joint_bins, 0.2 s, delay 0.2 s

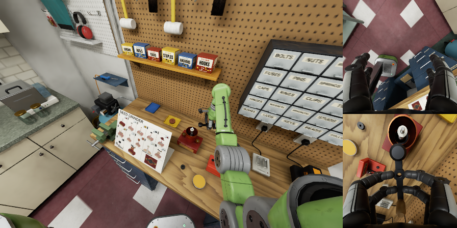R joints 12 9 77 29 61 -150 57, 564 -295 234, 1 0 -100, 99 -13 1, 17, tips 18 -17 131, 18 16 130, -18 12 130, -18 -12 130. L joints 78 7 87 20 118 150 -131, 180 668 256, 0 0 -100, 99 15 0, 126, tips 18 74 147, 18 -74 147, -18 -74 147, -18 74 147. Torso joints 834. Base. Head -6 44. Camera 114 -7 804, 71 -7 -70, -10 -99 0

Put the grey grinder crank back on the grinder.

118 129 135 117 122 136 159 5 128 128 128 128 128 128 128 128 128 128 128 128 128 128 128 128 128 128 128 255 128 128 128 128 128 128 128 128 128 128 128 128 128 128 128 128 128 128
